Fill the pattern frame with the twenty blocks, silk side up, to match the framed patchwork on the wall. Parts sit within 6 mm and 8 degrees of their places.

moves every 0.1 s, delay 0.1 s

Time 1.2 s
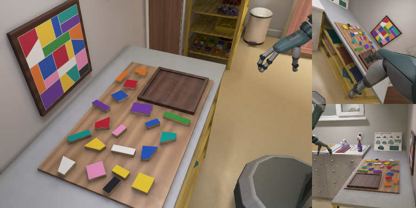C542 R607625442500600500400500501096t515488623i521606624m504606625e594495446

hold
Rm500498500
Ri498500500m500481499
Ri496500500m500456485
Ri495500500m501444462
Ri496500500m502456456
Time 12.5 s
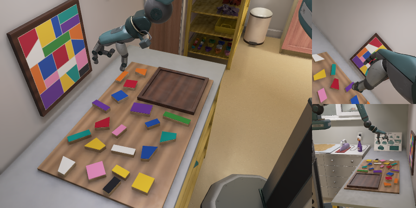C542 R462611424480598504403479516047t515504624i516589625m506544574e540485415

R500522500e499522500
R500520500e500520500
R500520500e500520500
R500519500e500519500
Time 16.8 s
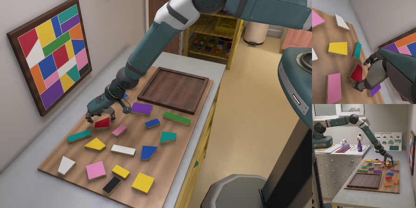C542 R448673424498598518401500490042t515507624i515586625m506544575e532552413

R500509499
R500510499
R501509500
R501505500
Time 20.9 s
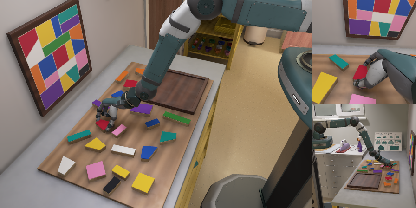C542 R448678424457582461433500574034t515513625i515578625m506545565e532558418

R501501501497503504500t500503500i500496500
Rt499500500i501500500
Rt500498500i500502500
Rt500496500i500504500
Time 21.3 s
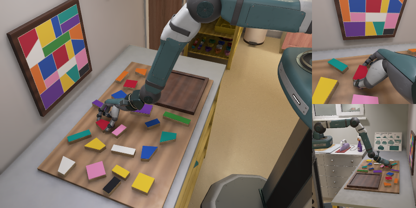C542 R448678424450576460437500578035t515512625i516579625m506545565e531560418

Rt500492500i499509500m500499502
Rt500494500m500499505
Rt500497500i500505500m500500506
Ri500501500m500500506
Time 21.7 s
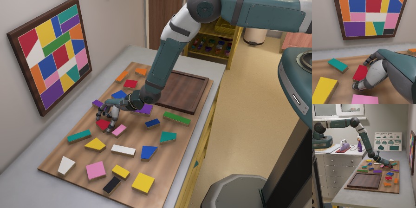C542 R448678425450576460437500578045t515505625i515588625m506544568e531560418

Rm500500505
hold
hold
R500493500m500500501
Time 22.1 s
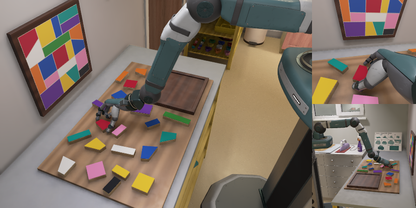C542 R448678425450576460437500578045t515506625i515588625m506544574e531560418

R500486500501499500500
R500485499506495498500
R500488499512490497500t500502499i500495500
R500491498518486497500
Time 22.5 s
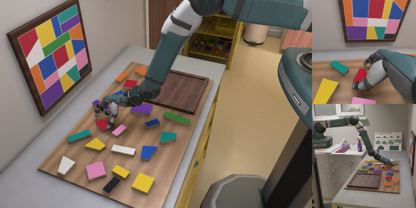C542 R448673424453580462433496574045t515506625i515588625m506544574e532555418

R499492497522482496500t500503500i500495500
R500494497523481495500t500505500i500497500
R500494496523481496500t500503500i500497500
R500496496523480496500t500506500i500494500m500500497
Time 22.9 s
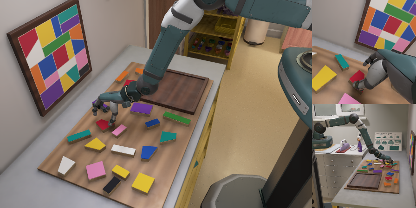C542 R449670424466592480416479550038t515510624i515582625m506544574e533551417

R500498496524480496500t500501500i500498500m500499500
R500499496523480496500t500505500i500495500m500500499
R500499496523481496500t500499500i500503500m500500502
R501500496523480497500
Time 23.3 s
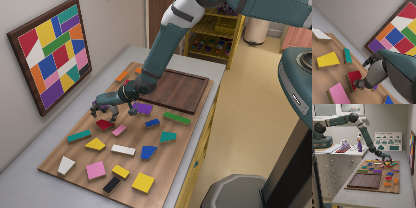C542 R449669424473596505405473514032t515514624i515578625m506543573e533549415

R502502496523480497500t500498500
R502503496523480497500
R502504497523480497500
R502506497523481497500
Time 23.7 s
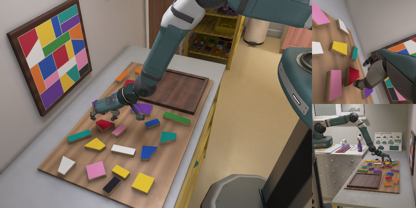C542 R450670423472591530405479476035t515512624i515581625m506544574e533549413

R502507497522482497500
R502506498519484498500
R502505498515487498500
R502505499511491499500
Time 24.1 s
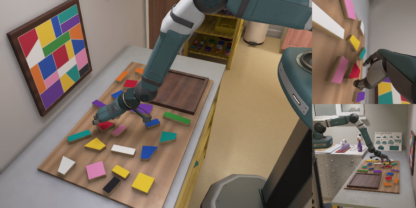C542 R451672423465580549415494448035t515512624i515581625m506544574e532551411

R501503499507494500500
R500501500
R500500500
hold
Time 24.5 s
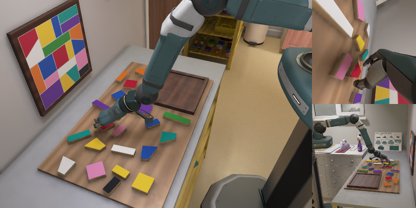C542 R451673423461575553419499442035t515512624i515581625m506544574e532552410

hold
R500504500
R500509501
R500510501
R500509500
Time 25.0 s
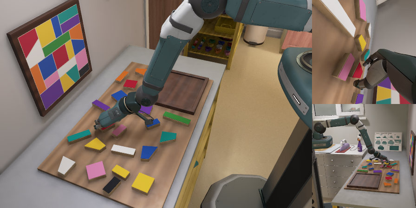C542 R451676423461575553419499442035t515512624i515581625m506544574e531554410

R500505500
hold
hold
Rt500506500i500495500
hold
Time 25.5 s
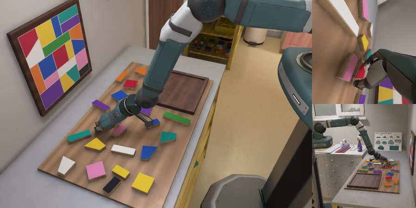C542 R451677423461575553419499442035t515512624i515581625m506544574e531556410

Ri500495500
Rt500504500i500495500
Rt500504500i500495500
Ri500495500
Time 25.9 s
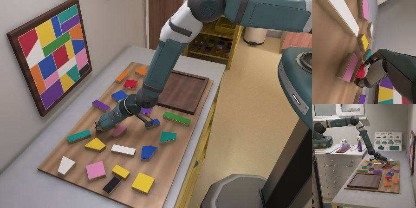C542 R451677423461575553419499442026t515518624i515575625m506544574e531556410

Rt500501500i500498500
Rt500505499i500495499m500500497
Rt500503499i500497499
Rt500504499i500496499m500500497
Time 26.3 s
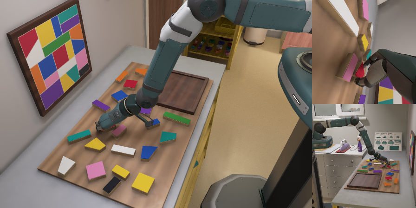C542 R451677423461575553419499442023t515520624i515573625m506544573e531556410

Rm500500497
Rt500504500m500500497
hold
R500500500499500499500
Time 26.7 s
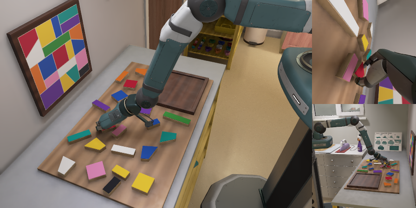C542 R451677423461575553419499442022t515520624i515572625m506544569e531556410

R500500500498502498500
R499499502495504496500
R499499503492507494500
R498499503489510493500
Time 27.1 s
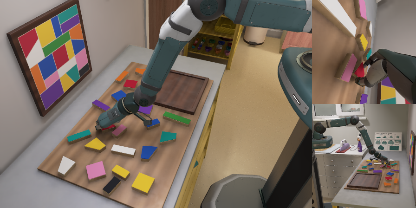C542 R451677423467580551416500446022t515521624i515572625m506544569e531555411

R498498503488512493500
R498498504488512494500i501495500m500500499
R498499504488513495500
R499499504488514496500t500504499
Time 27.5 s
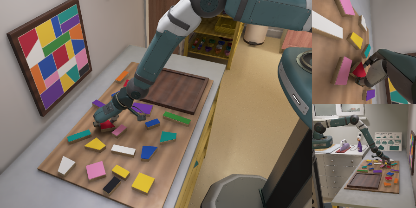C542 R450677424484590540408500461022t515521624i515572625m506544568e531554412

R499499504488514496500t500505499
R499499503488514497500m500500499
R499499502489514498500i500495499
R499500502489514498500
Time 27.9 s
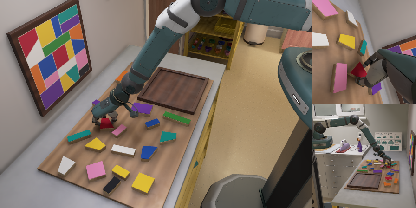C542 R450677425496597525402500482021t515521624i515572626m506544567e532554414

R499500502490514499500
R500500502492511500500
R500499502494508500500t501505499m500501499
R500496501497505500500
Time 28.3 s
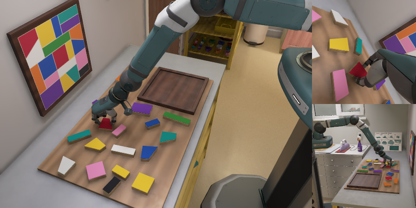C542 R450677425500599511400500500021t515521624i515571625m506544567e532554415

R500489500i501495499
R506484506
R516481518502501500500m500500499
R527483530503502500500t500506499
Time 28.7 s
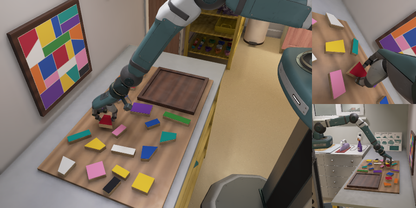C542 R452672427501599510400500503022t515521624i515571625m506545566e533550416

R536486540504503500500i500494499
R542491546504504499500
R543495549504505499500m500500499
R543499549505505499500i501494499
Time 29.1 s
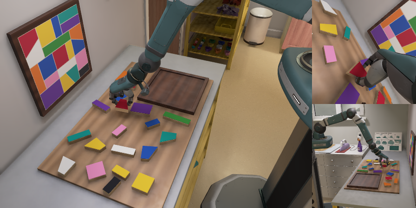C542 R468667445501599516400500509021t515521624i515571625m506544565e538539424

R543503549505505499500
R539505545504505499500
R533507538504505499500
R525507528503503499500
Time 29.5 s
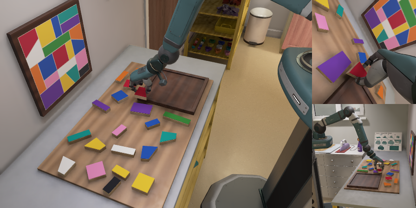C542 R485668465503597522401500517021t515521624i515571625m506544564e544535435

R516507519502502499500
R509505511
hold
hold
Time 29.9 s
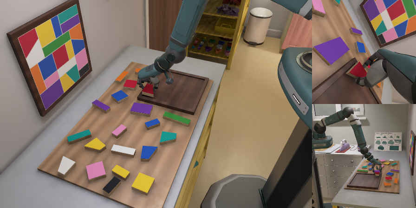C542 R491671472505597524402500519021t515521624i515571625m506544564e546537441

hold
R500500501500500500500
hold
R501502500501500501500
R502503501502500502500
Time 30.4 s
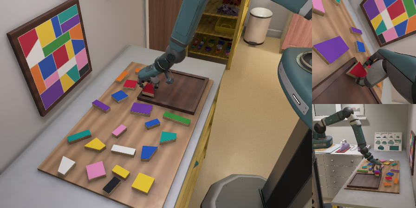C542 R491671472505597525402500519021t515521624i515571625m506544564e546537441

R503505501502501503500
R502506499502501504500
R499506498501500503500
R497505498
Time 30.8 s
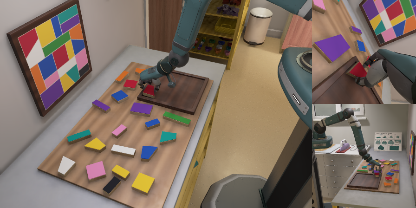C542 R492673472500596527402495520021t515521624i515571625m506544564e546539442

R498503499
R499502499t500505499i500496499
Rt500502500i500498500
Rt500499500i500501500
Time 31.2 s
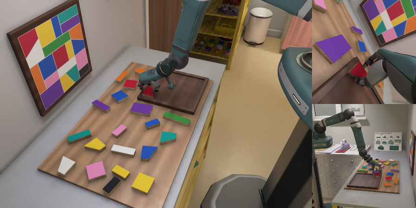C542 R491674472500596527402494520022t515521624i515571625m506544564e545541442

Rt500497500i500503500
Rt500496500i500504500
hold
Ri500503500m500499502
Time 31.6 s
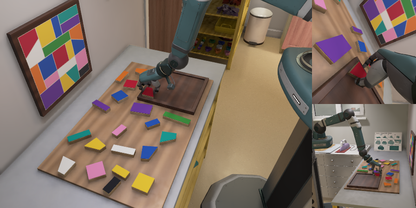C542 R491674472500596527402494520026t515518624i515575625m506544564e545541442

Rm500499505
Rm500499507
Rm500500506
Rm500500505
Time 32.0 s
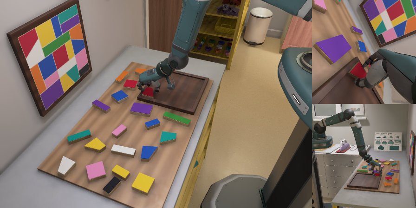C542 R491674472500596527402494520028t515517624i515577625m506543570e545541442

hold
hold
R500491500
R499483498
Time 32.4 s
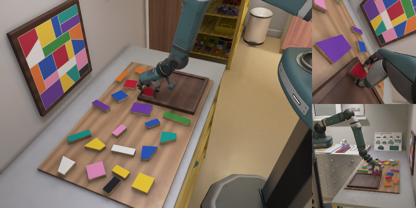C542 R491674472500596527402494520028t515517624i515577625m506543574e545541442

R492484488498499501500
R483490476496499501500t500497500i500503500
R474494465494498502500
R468496456493498503500
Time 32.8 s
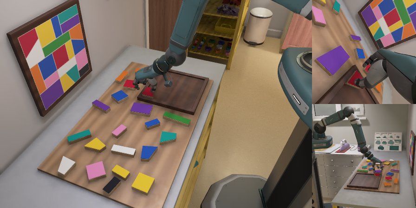C542 R486668465498597523402493519030t515516624i515578625m506543574e545536438

R466497451492499503500
R464498448491499502500
R463499448491499502500
R463499447491499502500
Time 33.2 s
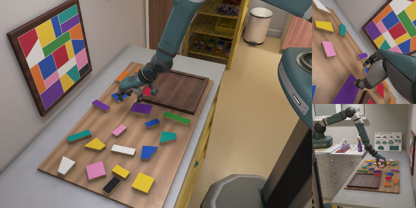C542 R471667443494599511402493517032t515514624i515580625m506543574e540537427

R463500447491499501500
R463502448491500501500
R463503448491500501500
R464503448491501501500
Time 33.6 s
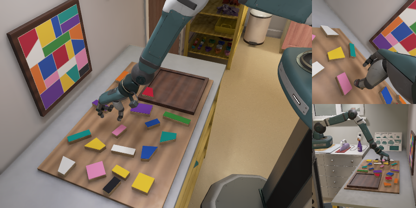C542 R455668420493600498402494518032t515514624i515580625m506543574e535542415

R464504448491501500500
R464505448492501500500
R464506450492502500500
R466506452492502500500
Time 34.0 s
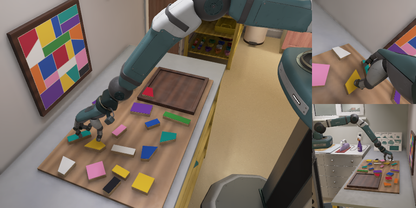C542 R439670397494599485402497520032t515514624i515580625m506543574e531552404

R471506459493502500500
R477506467494502500500
R484506477496502500500
R490505486
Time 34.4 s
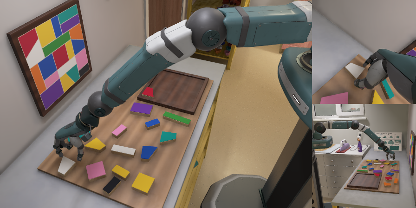C542 R428672380495597476403500523032t515514624i515580625m506543574e530567396

R495502493499500501500
hold
R500500500
hold
R500501500
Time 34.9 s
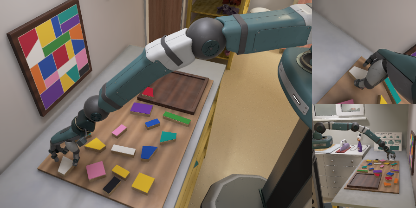C542 R426673377494597475403500524032t515514624i515580625m506543574e530573394

R500504501
R499508501500501500500
R499509501
R500509500
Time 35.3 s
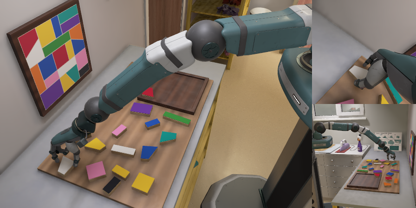C542 R425675377494596474403500524032t515514624i515580625m506543574e530575394

R500505500500500500500
hold
hold
Rt500506500i500495500
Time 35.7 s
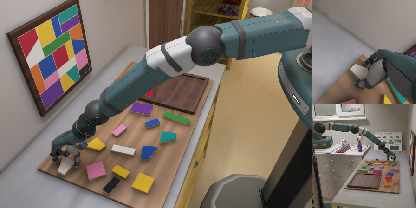C542 R425677377494596474403500524032t515514624i515580625m506543574e530578394

hold
Ri500495500
Rt500504500i500495500
Rt500503500i500495500
Rt500502500i500497500
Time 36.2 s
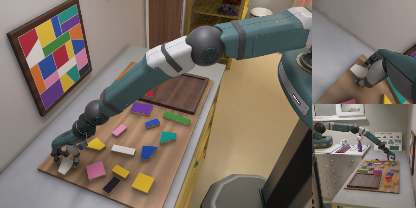C542 R425677377494596474403500524024t515519624i515574625m506543574e530578394

Rt500506499i501495499m500500497
hold
Rt501507499i501493499m500500497
Rm500500497
Rm500500497
Rm500500497
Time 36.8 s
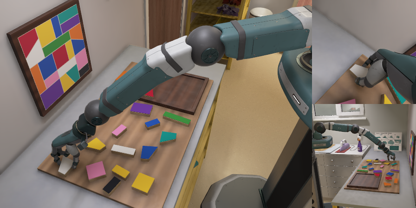C542 R425677377494596474403500524023t515520624i515574625m506543570e530578394

hold
Rt500507499m500500497
R499500500501498500500
R499500499503496499500
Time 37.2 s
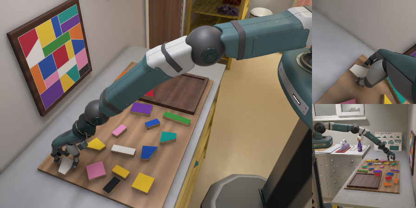C542 R425677377494597475403500524023t515520624i515573625m506543566e530578394

R500500499506492499500m500501499
R500500499509489499500
R499500498510486499500
R499500497511485499500
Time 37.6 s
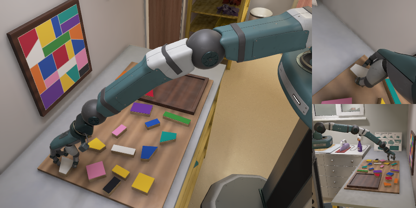C542 R425677377498599484401500511024t515520624i515573625m506544565e530580394

R500500498511485499500
R500500498510486500500
R500500497510486501500
R501500497510485502500
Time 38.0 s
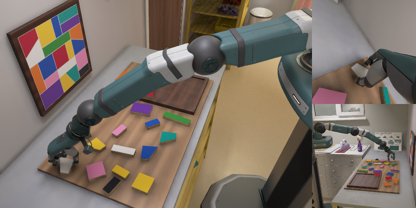C542 R425677377500600500401500488023t515520624i515573625m506544565e531584393

R501500498511485502500
R501500498510485503500
R501501498510486504500
R501500498510486504500
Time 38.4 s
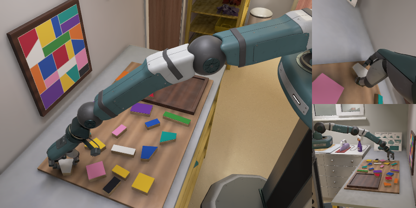C542 R425677377494599516406500466023t515521624i515573625m506544565e531583392

R502500499510486504500
R502501499510486505500
R502501499510487506500
R502500498509488506500
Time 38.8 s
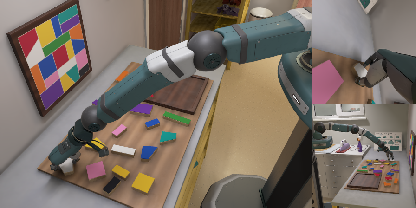C542 R426678377482594528415500447023t515521624i515573625m506544565e531579391

R501500499507491504500
R501500500504495503500
R502494501
R504487504
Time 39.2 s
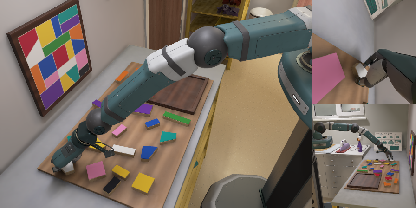C542 R426677377473590534422500438023t515521624i515573625m506544565e531576390

R514484516499503499500
R525483528499505499500
R534484538498507499500
R540486545498509498500
